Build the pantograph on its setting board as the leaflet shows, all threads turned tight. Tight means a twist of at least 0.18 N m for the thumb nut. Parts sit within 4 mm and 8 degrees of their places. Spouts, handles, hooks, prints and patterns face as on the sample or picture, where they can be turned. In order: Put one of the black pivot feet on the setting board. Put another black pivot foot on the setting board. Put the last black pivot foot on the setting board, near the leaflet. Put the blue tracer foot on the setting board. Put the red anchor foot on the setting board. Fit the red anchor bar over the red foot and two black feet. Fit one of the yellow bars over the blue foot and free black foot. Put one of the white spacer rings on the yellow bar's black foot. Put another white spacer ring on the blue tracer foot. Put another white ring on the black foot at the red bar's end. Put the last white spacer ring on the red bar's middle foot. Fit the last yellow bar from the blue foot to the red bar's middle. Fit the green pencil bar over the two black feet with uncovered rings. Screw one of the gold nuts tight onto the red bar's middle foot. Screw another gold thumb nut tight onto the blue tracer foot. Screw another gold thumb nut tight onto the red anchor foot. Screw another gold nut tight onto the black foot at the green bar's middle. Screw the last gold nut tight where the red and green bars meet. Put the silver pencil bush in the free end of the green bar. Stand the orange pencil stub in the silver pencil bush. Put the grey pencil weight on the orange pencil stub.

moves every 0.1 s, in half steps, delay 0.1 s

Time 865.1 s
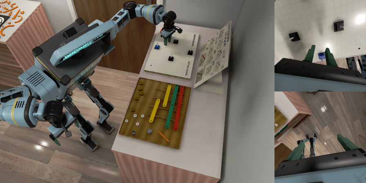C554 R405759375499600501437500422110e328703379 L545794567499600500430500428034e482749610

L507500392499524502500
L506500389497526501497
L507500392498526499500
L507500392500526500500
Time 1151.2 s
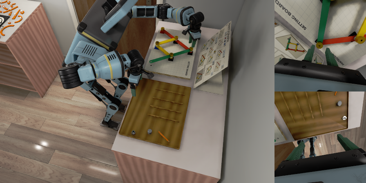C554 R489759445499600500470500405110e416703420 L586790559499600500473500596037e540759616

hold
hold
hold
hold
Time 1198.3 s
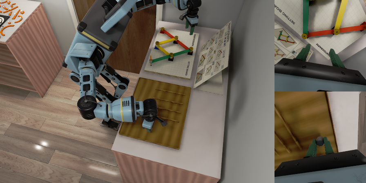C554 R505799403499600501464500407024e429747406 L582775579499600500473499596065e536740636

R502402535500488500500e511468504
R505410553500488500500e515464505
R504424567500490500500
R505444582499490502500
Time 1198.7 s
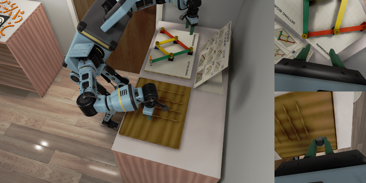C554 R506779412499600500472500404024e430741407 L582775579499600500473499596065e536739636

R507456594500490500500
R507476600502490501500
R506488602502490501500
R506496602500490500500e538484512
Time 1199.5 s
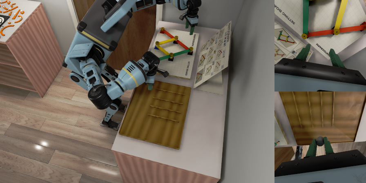C554 R508770456499600500487499401024e446733412 L582775579499600500473499596065e536740636

R508500603500490500500e561478532
R507500605501490498500e562474539
R507498606501490498500e567478545
R507498605502490501500e567480550
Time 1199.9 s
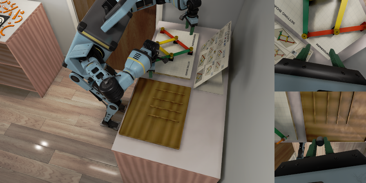C554 R510770479499600499494499400024e460728419 L582775579499600500473499596065e536740636

R507500605502488501500e568480558 L500500500
R507500605500490500500e565482561
R507500606500490500500e566484570
R505500604503490499500e559486572
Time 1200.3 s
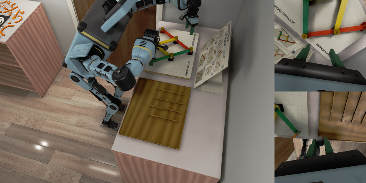C554 R511770502499600499502499400024e475724432 L582775579499600500473499596065e536740636

R505504604503490499500e553484576
R507508600500490500500
R507512594500490500500
R503516573502492501500
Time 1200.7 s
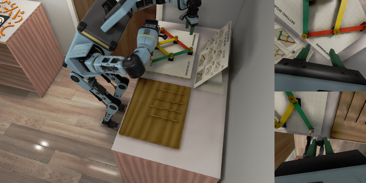C554 R512772524499600499510499400024e487721449 L582775579499600500473499596065e536740636

R502518543503494499500
R501514520
R500508506
R500504500
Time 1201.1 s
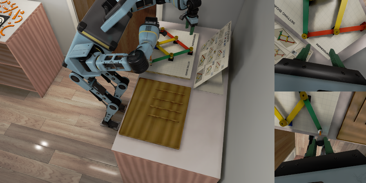C554 R513775533500600500514500401024e492722458 L582775579499600500473499596065e536740636

hold
hold
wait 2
R500520500
R498540499
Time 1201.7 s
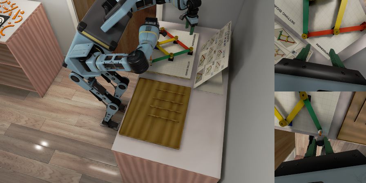C554 R513775533500600500514500401024e492723458 L582775579499600500473499596065e536740636

R498544499499500502500
R497536501
R499526502e503506503
R500516500
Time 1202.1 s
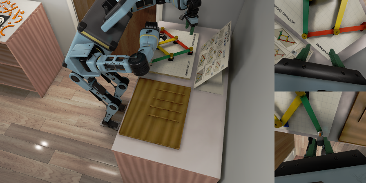C554 R512784533499600500514500401024e494727458 L582775579499600500473499596065e536740636

R500510500
R500508500
hold
R500502500
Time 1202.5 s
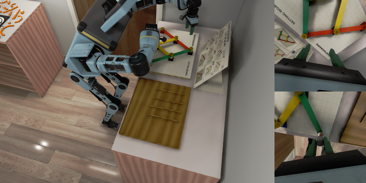C554 R512787533499600500513500401024e494728458 L582775579499600500473499596065e536740636

hold
hold
R501506496500500500490
R504510495
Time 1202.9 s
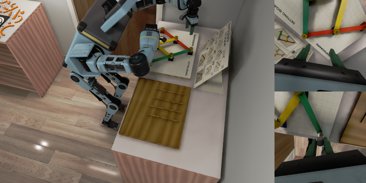C554 R512787533499600500514500401024e494728458 L582775579499600500473499596065e536740636

R503510497
hold
R500502500
R500500500498500499510
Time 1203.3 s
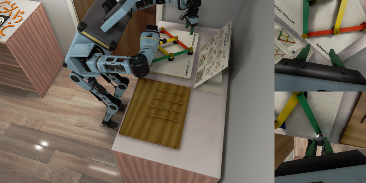C554 R513789532499600500513500401024e494729457 L582775579499600500473499596065e536740636

hold
hold
hold
hold
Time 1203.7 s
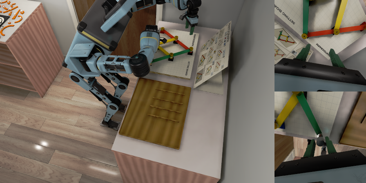C554 R513789532499600499513499401034e494729458 L582775579499600500473499596065e536740636

hold
R500480500
R500458500500500500511
R499444496
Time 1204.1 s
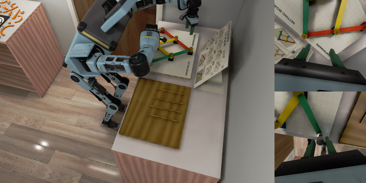C554 R513786532499600499514499401034e494728458 L582775579499600500473499596065e536740636

R498440489502500501522
R491448471
R487464459500500500506e475482463
R488480462e477488464
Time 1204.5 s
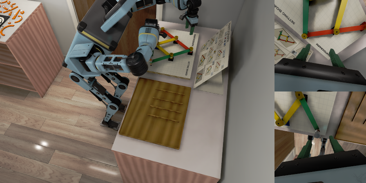C554 R512774528499600500514500401065e491723455 L582775579499600500473500596065e536740636

R492494469e484498473
R495500483e492500487
hold
hold
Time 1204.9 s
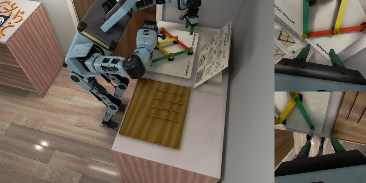C554 R510773522499600500514500401065e487722449 L582775579499600500473499596065e536740636

hold
hold
hold
hold
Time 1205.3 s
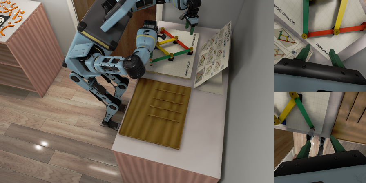C554 R510773522499600500514500401065e487722449 L582775579499600500473499596065e536740636

hold
hold
hold
hold
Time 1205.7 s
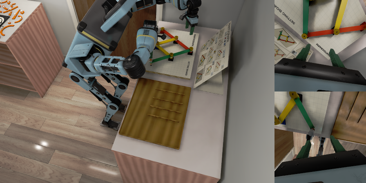C554 R510773522499600500513500401065e487722449 L582775579499600500473499596065e536740636

done
